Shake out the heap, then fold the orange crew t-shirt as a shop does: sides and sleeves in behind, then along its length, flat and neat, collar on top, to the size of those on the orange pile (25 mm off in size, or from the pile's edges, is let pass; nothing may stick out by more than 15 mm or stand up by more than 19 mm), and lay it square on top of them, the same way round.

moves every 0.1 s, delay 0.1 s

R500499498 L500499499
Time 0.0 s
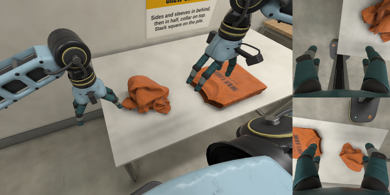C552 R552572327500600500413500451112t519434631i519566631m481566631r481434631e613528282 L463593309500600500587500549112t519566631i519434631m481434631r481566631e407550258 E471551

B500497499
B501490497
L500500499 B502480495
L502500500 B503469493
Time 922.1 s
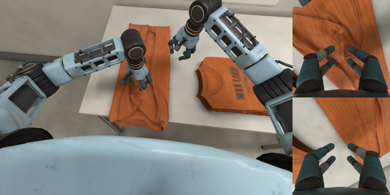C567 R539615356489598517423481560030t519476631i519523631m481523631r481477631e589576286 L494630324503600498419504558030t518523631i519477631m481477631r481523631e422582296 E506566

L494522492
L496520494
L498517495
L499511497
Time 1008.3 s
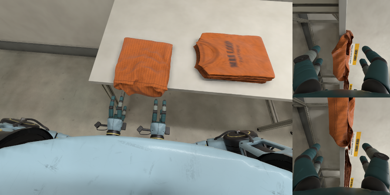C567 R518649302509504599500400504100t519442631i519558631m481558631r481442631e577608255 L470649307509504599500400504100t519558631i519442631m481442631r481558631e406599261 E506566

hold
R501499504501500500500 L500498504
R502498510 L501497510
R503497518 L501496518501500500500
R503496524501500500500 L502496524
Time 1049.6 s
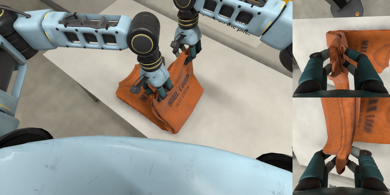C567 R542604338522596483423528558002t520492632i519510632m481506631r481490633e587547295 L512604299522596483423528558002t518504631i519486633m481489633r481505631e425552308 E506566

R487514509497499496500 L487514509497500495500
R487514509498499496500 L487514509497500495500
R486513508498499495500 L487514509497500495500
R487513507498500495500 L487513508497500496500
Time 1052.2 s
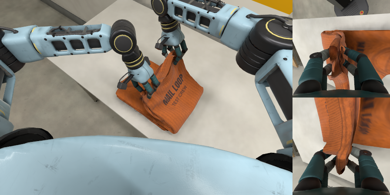C567 R534612344531592477426539555002t520492632i519510632m481506631r481490633e566551299 L505612305531592477427539556002t518504631i519486633m481489633r481505631e413558302 E506566

R498488500499500499500 L498489500
R498488500 L498489501
R498488500 L498489501
R498488500 L498488500
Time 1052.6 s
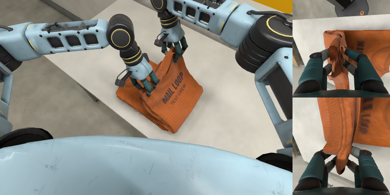C567 R533609345532592476427540555002t520492632i519510632m481506631r481490633e565550300 L504609306532592476427540555002t518504630i519486633m481489633r481505631e412557302 E506566

R499488500 L498488500
R499488500 L498488500
R499488499500500499500 L498489500499499499500
R499490499 L499491500
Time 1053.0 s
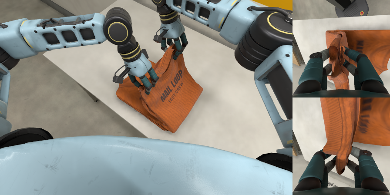C567 R532605345532592476427540555002t520492632i519510632m481506631r481490633e564548300 L503605306532592476427540555002t518504630i519486633m481489633r481505631e411556302 E506566

R499492499 L499492500
L500495500500500500500
hold
hold
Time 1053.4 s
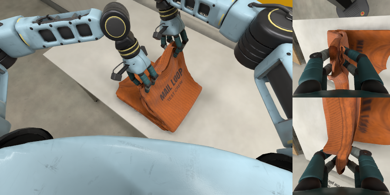C567 R532602346533591476427541555002t520492632i519510632m481506631r481490633e563547300 L503602307533591475427541555002t518504630i519486633m481489633r481505631e411555302 E506566

hold
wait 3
R499498499 L499498499
R498496500499500499500 L498496500500500499500
R497494501 L497494501499500499500
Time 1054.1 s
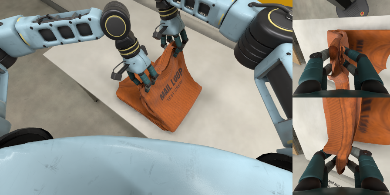C567 R532602346533591476427541555002t520492632i519510632m481506631r481490633e563547300 L502602307533591475427541555002t518504630i519486633m481489633r481505631e411555302 E506566

R496492502499500499500 L495493502499500498500
R495491502499500498500 L494492503499500498500
R494491503499500498500 L494491503499500498500
R494491503499500498500 L494491503499500498500e494495497
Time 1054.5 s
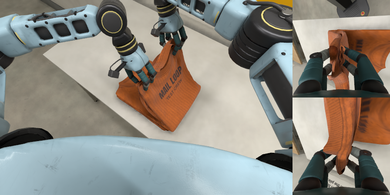C567 R530600347534591474428542555002t520492632i519510632m481506631r481490633e559546300 L501600308534591475428542554002t518504630i519486633m481489633r481505631e409554301 E506566

R495492503499500498500 L495491503499500498500
R496493502 L496492502
R497494500499500499500 L497494502499500499500
L498496501
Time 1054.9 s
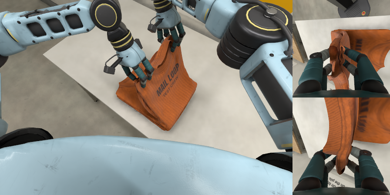C567 R528597348535590473429545554002t520492632i519510632m481506631r481490633e551545299 L499597309536590474429545554002t518504630i519486633m481489633r481505631e407553300 E506566

hold
hold
hold
R501499498
hold
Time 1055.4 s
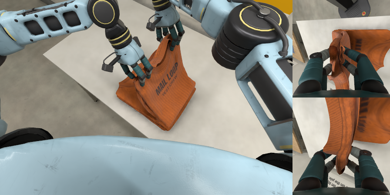C567 R528597349536589473429545554002t520492632i519510632m481506631r481490633e549545299 L498597310536589473429545554002t518504630i519486633m481489633r481505631e407553299 E506566

hold
hold
R502499497 L502499498
R504497495 L504497496
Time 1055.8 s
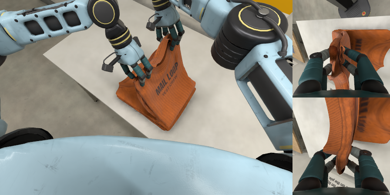C567 R528596349536589473429545554002t520492632i519510632m481506631r481490633e549545299 L498597310536589473429545554002t518504630i519486633m481489633r481505631e407553299 E506566

R508494493501500501500 L507494494501500502500
R513490490502500503500e536489503 L511490491502500503500
R517486487503500505500e546483502 L516487488503500505500
R519484484504500505500e548479499 L519485485504500505500
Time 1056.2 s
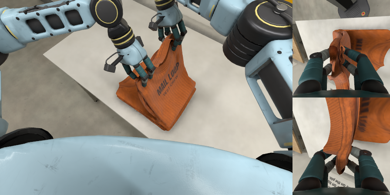C567 R530595347535590474428543555002t520492632i519510632m481506631r481490633e555544299 L501595308534590474428543554002t518504630i519486633m481489633r481505631e409552300 E506566

R520484483503500505500e545479495 L519484484504500505500
R520484482503500505500e541477493 L519484484504500505500
R519484483503500506500e538477491 L518485484504500505500
R519485483503500506500e537481489 L519486484504500505500
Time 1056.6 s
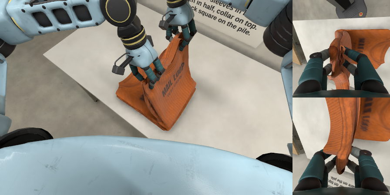C567 R536590343529593479426536556002t520492632i519510632m481506631r481490633e571537299 L506590304529593478426536556002t518504631i519486633m481489633r481505631e415548304 E506566

R520486484503500505500 L519486484504499505500
R520486484503500505500 L519486484504499505500
R520485484503500506500 L519485484504500505500
R520485483504500506500 L520485484504500505500
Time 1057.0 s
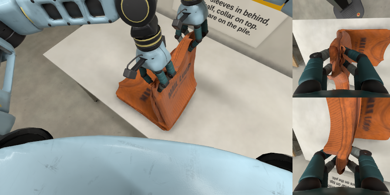C567 R542585338524596483423529557002t520492632i519510632m481506631r481490633e583531295 L513585299523596483423528557002t518504631i519486633m481489633r481505631e423543308 E506566

R520485483504500506500 L520485484504500506500
R520486483504500506500 L520486483504500506500
R520486484504500506500 L520487483504500506500
R520488484504500506500 L520489483505500505500
